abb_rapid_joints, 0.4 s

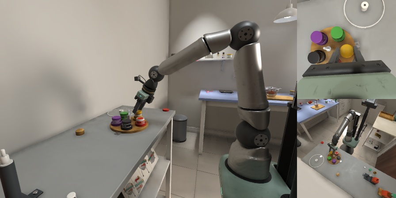R joints -18 6 -20 113 -2 32 7, 560 -16 68, 50 -6 -86, -12 -99 0, 43. Torso joints 293. Base. Camera 228 657 288, 36 -91 -21, -93 -37 -1
MoveAbsJ [-18.5,5.8,-20.0,112.8,-1.8,31.7,7.0], vmax, fine, tool0;
g_MoveTo 43.4;
Set_torso [293.3];
Set_base [0.0,0.0,0.0];

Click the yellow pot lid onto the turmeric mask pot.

MoveAbsJ [-17.9,7.6,-19.7,115.0,-0.7,27.8,6.2], vmax, fine, tool0;
g_MoveTo 33.5;
Set_base [-0.1,0.0,0.0];
